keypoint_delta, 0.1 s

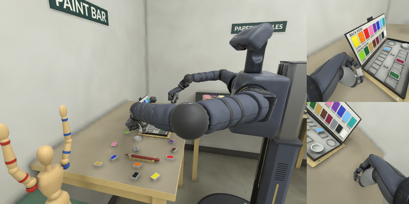R 145 366 1200, -5 100 0, -99 -5 9, 0, tips 14 37 123, 19 48 125, 6 44 68, -10 41 61, -21 40 55. L -68 384 787, 30 89 35, 69 5 -72, 14, tips 15 -26 125, 15 -67 125, 6 -44 67, -10 -41 60, -21 -40 55. Camera 433, 0 28 96, 100 1 0

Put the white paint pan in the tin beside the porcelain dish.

R500501500t500503499i500502500m500500500r500500500l500500500 L534501500483497521499499496t501492498i501507499m500500500r500500499l500500499
